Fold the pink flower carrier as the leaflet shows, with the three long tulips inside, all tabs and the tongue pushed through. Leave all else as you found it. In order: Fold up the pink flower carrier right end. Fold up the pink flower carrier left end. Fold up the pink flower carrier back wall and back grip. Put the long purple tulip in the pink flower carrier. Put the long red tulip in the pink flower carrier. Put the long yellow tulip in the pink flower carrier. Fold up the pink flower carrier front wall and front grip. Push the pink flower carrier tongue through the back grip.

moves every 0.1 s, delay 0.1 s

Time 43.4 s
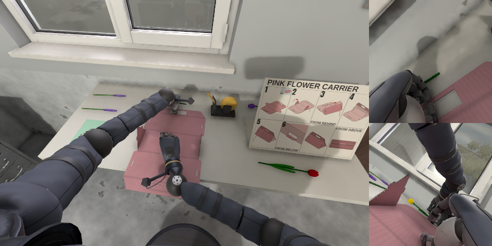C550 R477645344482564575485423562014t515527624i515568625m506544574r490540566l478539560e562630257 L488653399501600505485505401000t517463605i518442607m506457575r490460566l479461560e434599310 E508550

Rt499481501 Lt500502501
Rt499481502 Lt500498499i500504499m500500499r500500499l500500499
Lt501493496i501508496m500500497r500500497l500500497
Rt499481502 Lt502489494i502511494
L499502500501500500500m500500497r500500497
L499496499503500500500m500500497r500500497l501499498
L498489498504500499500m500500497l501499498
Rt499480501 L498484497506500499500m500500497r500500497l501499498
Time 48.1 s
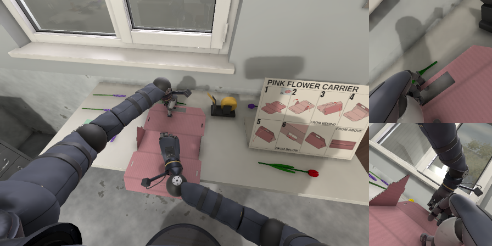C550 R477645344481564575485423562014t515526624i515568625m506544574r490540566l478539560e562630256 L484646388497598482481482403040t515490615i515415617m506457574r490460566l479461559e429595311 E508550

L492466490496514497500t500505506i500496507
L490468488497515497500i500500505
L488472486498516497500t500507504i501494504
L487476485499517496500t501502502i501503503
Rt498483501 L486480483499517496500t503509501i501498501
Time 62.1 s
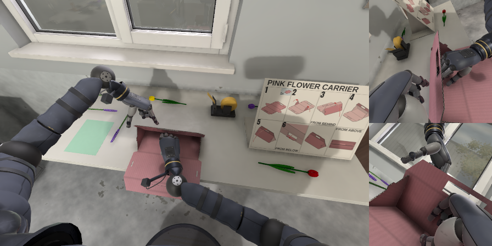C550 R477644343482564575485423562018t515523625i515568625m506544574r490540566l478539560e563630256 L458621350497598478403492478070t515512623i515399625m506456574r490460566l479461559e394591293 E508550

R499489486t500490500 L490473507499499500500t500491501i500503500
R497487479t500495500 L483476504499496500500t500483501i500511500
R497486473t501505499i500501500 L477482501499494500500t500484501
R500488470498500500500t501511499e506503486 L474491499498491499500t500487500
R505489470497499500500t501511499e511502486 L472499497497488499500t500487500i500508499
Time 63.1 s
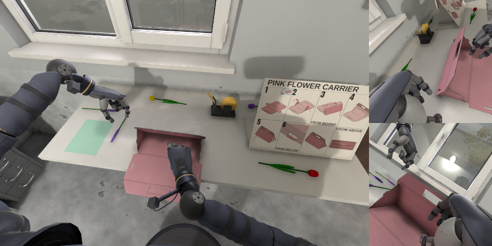C550 R490632322477576561484435574017t515525624i515569625m506544574r490540566l478539560e577631246 L434614350510595472418492444023t515479624i515425625m506456574r490460566l479461559e379582282 E508550

R548490503484495503500e552475510 L492507504497483498500t500499500i500503500m500501500r500500501l500501500
R549491503484496503500e554468510 L505502510497483498500i500504500r500500501
R548491503484495502500 L517497516496483499500t500497501i500503501m500500501l500500501
R548491503484495502500 L527493521497483499500t500499500i500501500r500500499
R548492503484495503500 L534492524497483499500t500493499i500507499m500500499r500500498l500499499
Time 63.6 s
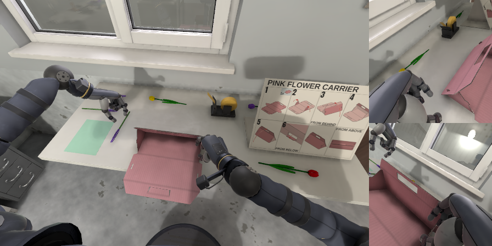C550 R516628323469589534478458588017t515525624i515569625m506544574r490540566l478539560e605615250 L436616355522593471440489421020t515478625i515429626m506457574r490460567l478461560e377581278 E508550

R547493503484495504500 L536490525497483499500t500498500i500502500m499500500r500500499l501500500
R544495504485495504500 L536490525497483498500t500495499i500505499m500500499l501500499
R539501505488493505500 L537490525497483498500t500501500i500498500m500500501r500500501l500500501
R532507507491492507500 L536490525497483499500t500501500
R524514510496492509500 L536490525497483499500
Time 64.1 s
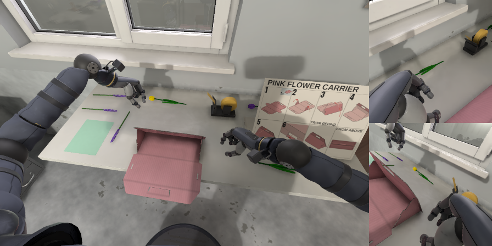C550 R540626324460591507470480593017t515525624i515569625m506544574r490540566l478539560e628590248 L456610369534590474468485406014t515473624i515433625m506457574r490460566l479461559e389586292 E508550

R517520511499491510500 L535490524497483498500
R509515507500495507500 L536490524498483498500
R503505503501499503500 L534491524498484499500
L522494515498489499500
hold
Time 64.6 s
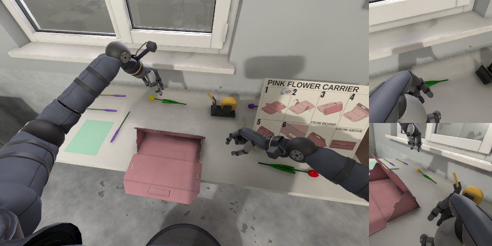C550 R545632328449586501463477590017t515525624i515569625m506544574r490540566l478539560e631584246 L475605383543588481497480402016t515475624i515431625m506457575r490460566l478461560e406586306 E508550

R499499499 L500499500
hold
hold
hold
L500500499
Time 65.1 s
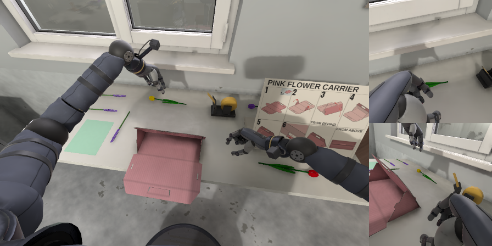C550 R545632328449586501464478590017t515525624i515569625m506544574r490540566l478539560e631584246 L476604383544588482499480402016t515475624i515431625m506457575r490460566l478461560e408585308 E508550

L500499498
L500499499
hold
hold
hold
B502500494
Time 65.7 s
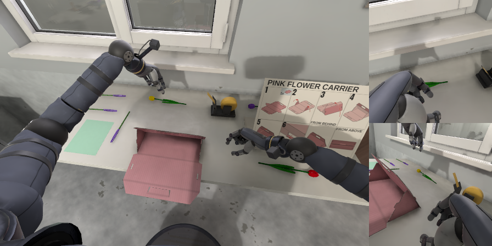C550 R545632328449586501464478590017t515525624i515569625m506544574r490540566l478539560e631584246 L476604383544588482499480402016t515475624i515431625m506457575r490460566l478461560e408585308 E508550

B507500482
B512500468
R502501501 L503501502 B516499456
L503501501 B520499445
B524499438
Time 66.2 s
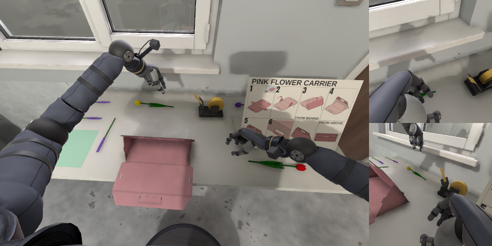C550 R546632328449586501463478590017t515525624i515569625m506544574r490540566l478539560e630584248 L477604383544588482499480402016t515475624i515431625m506457575r490460566l478461560e406585304 E508550

R501500499 L501500500 B526498432
B527498428
B527498428
B527498431
B525498434
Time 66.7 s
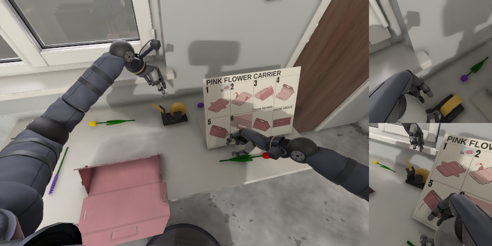C550 R546632327449586501464478590017t515525624i515569625m506544574r490540566l478539560e630583248 L477604383544588481499480402016t515475624i515431625m506457575r490460566l478461560e405585303 E508550

R500500500 B523499441
B519499450
B515499460
R499499499 B510499473
R498499499 L498499498 B505500487
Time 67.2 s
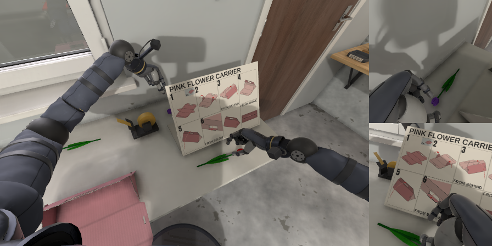C550 R546632327449586501464478590017t515525624i515569625m506544574r490540566l478539560e630583246 L477604383544588481499480402016t515475624i515431625m506457575r490460566l478461560e407585306 E508550

R497499500 L496499498
L497499499
hold
hold
hold
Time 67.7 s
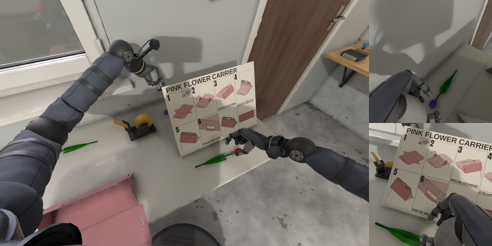C550 R545632328449586501463478590017t515525624i515569625m506544574r490540566l478539560e631584246 L476604383544588482499480402016t515475624i515431625m506457575r490460566l478461560e408585308 E508550

hold
hold
R501501500 L502509505497494499500
R502503501 L506519510495488498500
R503505501 L507523511494487498500
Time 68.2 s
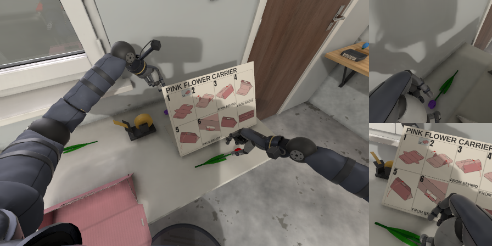C550 R546632328449586501463477590017t515525624i515569625m506544574r490540566l478539560e631584246 L477607385546587482505477403016t515475624i515431625m506457575r490460566l478461560e409586308 E508550

R503504500 L506522511494487498500
R503504500500501500500 L505522511494486498500
R502504500 L506523510494487498500
R502504501 L506524510495488499500
R503504501 L505525510495488499500
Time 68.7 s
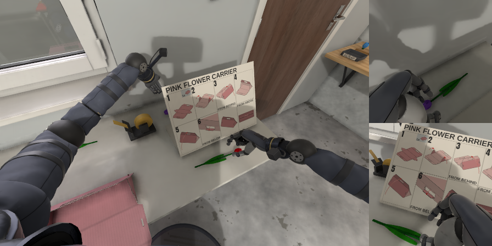C550 R547635328449586501464478591017t515525624i515569625m506544574r490540566l478539560e631584246 L481620391554583484527465410016t515475624i515431625m506457575r490460566l478461560e417590310 E508550

R502504500 L505526509496488499500
R502503500 L505527508496489499500
R503503501 L504528508496489499500
R503503501500501500500 L504526508497490499500
R501502500 L503516504498494500500
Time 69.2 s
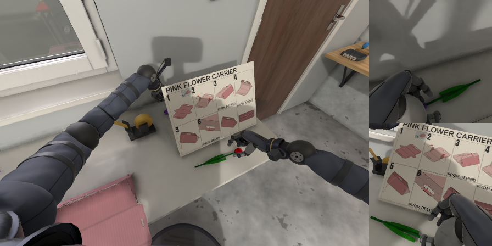C550 R548637329449586501465478591017t515525624i515569625m506544574r490540566l478539560e631584246 L484635396559580489545457422016t515475624i515431625m506457575r490460566l478461560e425593311 E508550

hold
L499500500
R500500500
hold
hold
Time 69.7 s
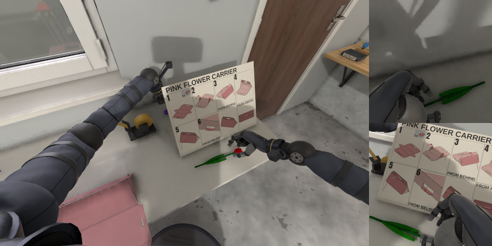C550 R549637329449586502465478591017t515525624i515569625m506544574r490540566l478539560e631585245 L484637397559580491547456424016t515475624i515431625m506457575r490460566l478461560e428594311 E508550

hold
R499509500500499500500 L502507501503499501500t500497500i500503500
R499518501 L504516502505499502500
R499520501 L505519501505499502500i500503500
R499517500 L503517500505499502500t500497500m500500499l501500499
R500514500 L502515499505500502500t500499500l501500500
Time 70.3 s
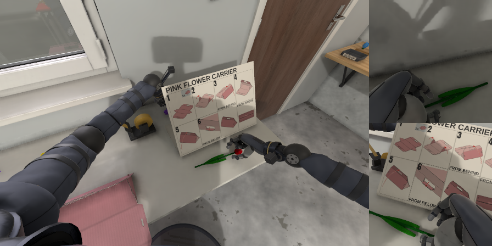C550 R548643329449586501464478591017t515525624i515569625m506544574r490540566l478539560e629587246 L485643397557582496549462422012t515472624i516433625m506457575r490460566l478461560e429597309 E508550

R500511500 L501513499504500502500t500497499i500503499r500500499l501500499e498504497
R500507500 L501507500t500501500i500501500r500500499
R500504499 Lt500496499i500502500
Rt499499501 L500503500t501492498i501506499m500500497r500500497l500500498
Rt498498501 Lt501487497i501510497l500500497
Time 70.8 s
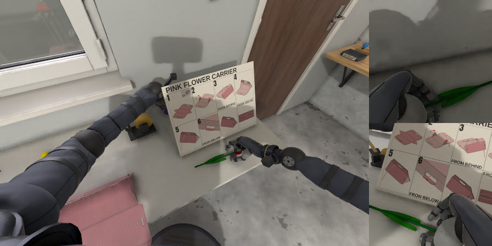C550 R548647329449586501464477591015t516526624i515569625m506544574r490540566l478539560e628589247 L486648398555584501550468420008t515470624i516437624m506457574r490460565l479461559e429599309 E508550

Lt500504501i499496501m500500501r500500501l500500501
Rt498501500i500497500 Lt499504502i498496502
Rt499503500i500496500 Lt499503501i499497501
Ri500496500 Lt500494499i500503500m500499498r500499498l500500498
Rt499503500i500496500 Lt501487496i501509497m500500497r500500497
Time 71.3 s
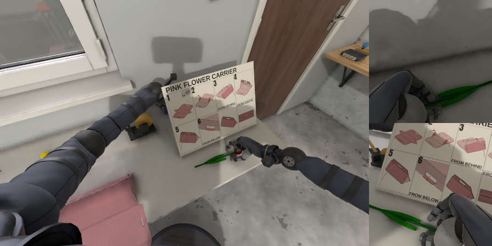C550 R548647329449586501464478591013t517527624i515567625m506544574r490540566l478539560e628589247 L486648398555583501550468420004t515467624i516441624m507457574r490460566l479461559e429599309 E508550

Rt498503500i500496500 Lm500500497r500500497l501500497
Ri500496500 Lt501493498i501506498m500500497r500500497l501499498
Rt498502500i500495500 Lt500496499i501504499m500500497r500500497l501499498
Rt498503500i500495500 Lm500500497l500500498
Ri501495500 Lt500495499i501505499m500500497r500500497l500500498
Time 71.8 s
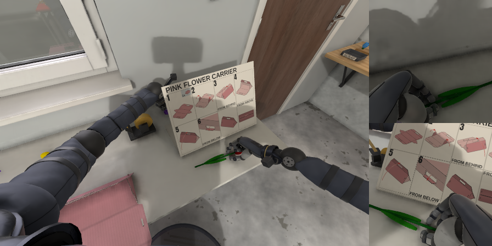C550 R548648329449586501464478591006t517532624i516561625m506544574r490540566l478539560e628589247 L486648398555584501550467420000t516462623i516444623m507456569r490460561l479460556e429599308 E508550

Rt498503500i501495500 Lm500500497l500500498
Rt498503500i501495500 Lt500494498i500506498m500500497r500499497l500499498
Ri500495500 Lt500493498m500500497l500499498
Rt498499501 Li501507498
Rt499504499i501494498m500500499l501500499 Lt500492498m500499498r499499499l500499499
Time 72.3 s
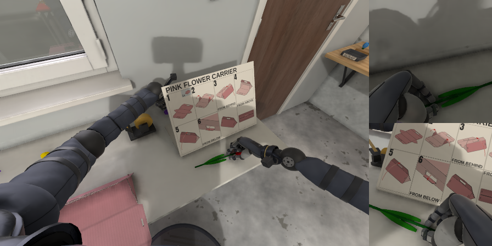C550 R548648329449586501464478591000t517535624i516555626m506544574r490540566l478539560e628589247 L486648398555584501550467420000t516461623i516444624m507456565r490459558l479459552e429599308 E508550

Rt499509496i502490495m500500497r500500497l501500497 Ll500499499
Rt500514495i503487494 Lt501491497i502508497r500499499
R500500500m500500497r500500497 L500499500t501491497i502509497r500499499
R501494500t499511497i501489496m500500497r500500497l501501497 L499491500499500499500
R503488499t500509498i500490497m500500497 L498481500498500499500t501491497i501510497r500499499
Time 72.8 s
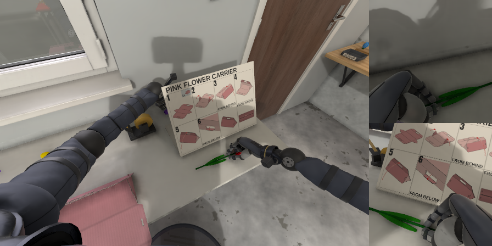C550 R548648329449586501464478591000t517537623i518552625m506544571r490540563l479539557e628589247 L486648397555584500550467420000t516461623i517445624m507455563r490458556l478458551e429599308 E508550

R505485498500501500500t500504499i499495498m500500497r500500497 L496473499496500498500t501490497i501510496
R506485497t501504499m500500497r500500497l500500498 L494470497495500498500
R507485497500502500500i501495498m500500497r500501498 L493466497496500498500t501489497i501511496
R509485497500502500500t502505498l500501499 L492464496
R509485496500502500500 L491463494500501500500
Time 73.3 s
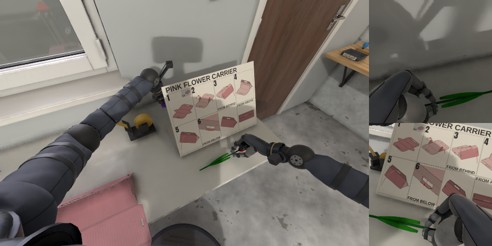C550 R551641328449586502466478591000t515536624i517553625m506544567r490540559l479540553e631585244 L483633396558581495550461423000t515460623i517445624m507455563r490457556l478458551e425594310 E508550

R508485496500502500500m500501499r499502499 L491462490502501501500t502488496i502512496
R508485496500502500500 L491463485504500502500e479490497
R508486497500502500500 L491464480505500503500
R505492498 L491464476506500503500
L492467476506500503500
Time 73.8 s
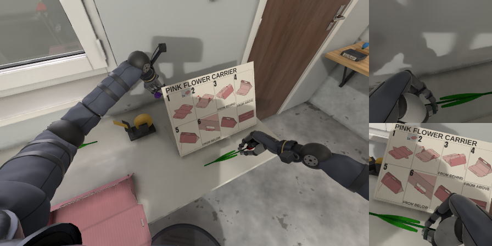C550 R556633326449586504470478593000t516536624i517553625m506545565r490542558l479541553e634579239 L478613390555583500550466420000t515460624i517445625m507455563r490457556l478458551e415589309 E508550

R500500500 L495481485
L498495495501501500500
Lt502490497i501510496
L501500501t502495499i500506498
Lt502496499i500504498m500500501r500500501 B500500501
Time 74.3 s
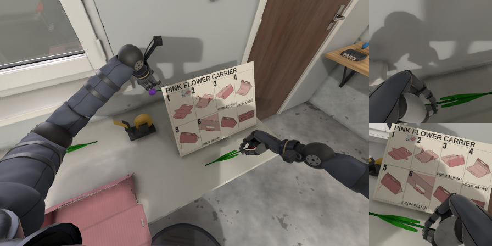C550 R556632326449586504470478593000t516536624i517552625m506545565r490542558l479541553e634578239 L476604383553585505551473418000t515460624i517446625m507455563r490457556l478458551e410588307 E508550

Ll501501501 B498500507
Lm500500502r500500502 B493500519
L498500499t501495498 B488500533
B484499545
R498499499 B480499555
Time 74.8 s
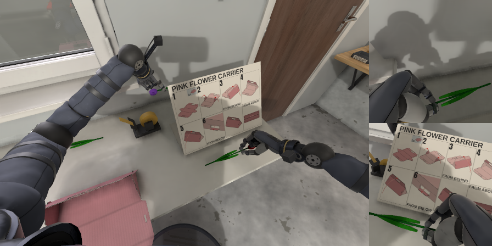C550 R556632326449586504470478593000t516536624i517552625m506545565r490542558l479541553e634578239 L476604383553585504551473418000t516461624i516445625m507455565r490457557l479459552e409588307 E508550

L498500499 B477499563
B476498569
L500499499500499500500 B474498573
R499499500 L499500500 B473498572
B474498570
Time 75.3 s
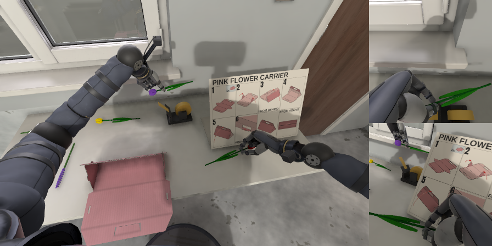C550 R556632326449586504470478593000t516536624i517552625m506545565r490542558l479541553e634578239 L475604383553585505551472419000t516461624i516445625m507455565r490457558l479459552e409588307 E508550

B476498568
L501500500 B478499561
B481499551
Rt502505499i500496499 L502500500 B485499542
B489499531
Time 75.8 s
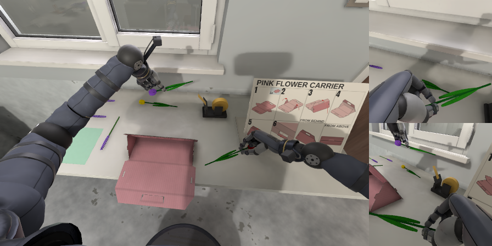C550 R556632326449586504470478593000t516536624i517552625m506545565r490542558l479541553e635579239 L475604383553584505551472419000t516461624i516445625m507455565r490457558l479459552e410588307 E508550

R502501500 B493500517
Rt501505499i501494498 L502500501
L503500501
hold
hold
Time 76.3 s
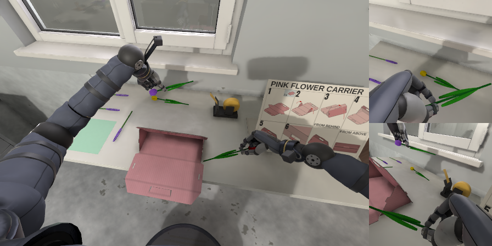C550 R556632326449586504470478593000t518537624i516553626m506545565r490542558l479541553e634578239 L476604383553584505551472419000t516461624i516445625m507455565r490457558l479459552e410588307 E508550

L499499499500501500500
hold
L500500500t500495499l500500501
hold
hold
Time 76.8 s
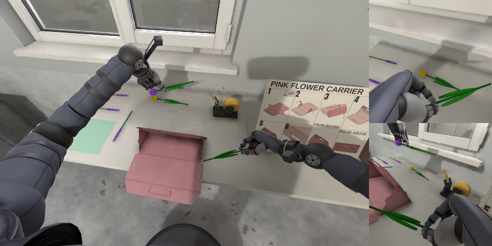C550 R556632326449586504470478593000t518537624i516553626m506545565r490542558l479541553e634578239 L476604383553585505551473418000t516461624i516445625m507455565r490457558l479459552e410588307 E508550

hold
L486502482506503501500
L472504464512505501500
L466504457514506501500t500494498i501506498
L467504457514507501500t500492497i501508498l500500499
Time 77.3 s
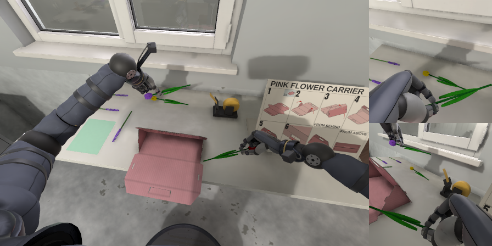C550 R556633326449586504470478593000t518537624i516553626m506545565r490542558l479541553e634578239 L470605375552585510548481414000t516461624i516445625m507455565r490457558l478459553e399591299 E508550

L468505459513507501500t501491497i502509497m500500499r500500499
L469505459513506502500t502490496i502511496e449473443
L468504459513506502500t502489496i502512495m500500498r499500498l500499499
L468504459513506501500t501490496i501510496
L472502463511507499500t501492497i501508497
